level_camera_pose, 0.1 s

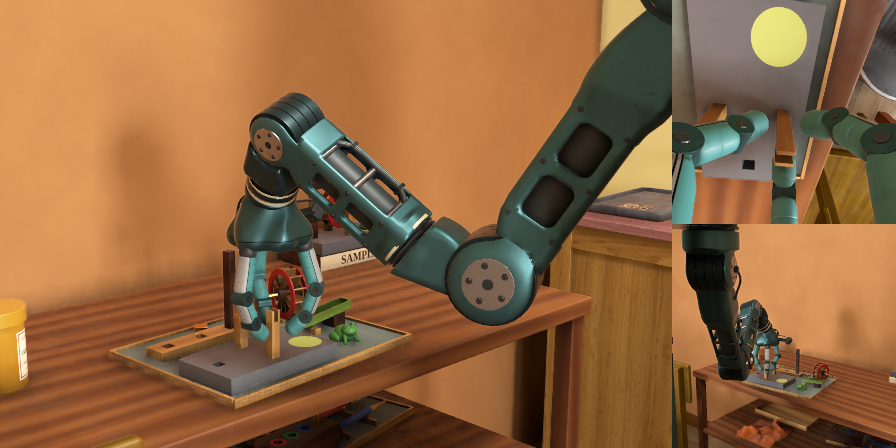R -74 343 1073, 2 100 -2, 41 -3 -91, 28, tips 0 -22 153, 19 11 152, -19 11 153. Camera 412, 0 21 98, 100 0 0
R481586518502600498541497409028t500500500i500500500m500500500

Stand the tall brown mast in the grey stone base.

R481581519502600498541498409026t500501500i499500500m500499499
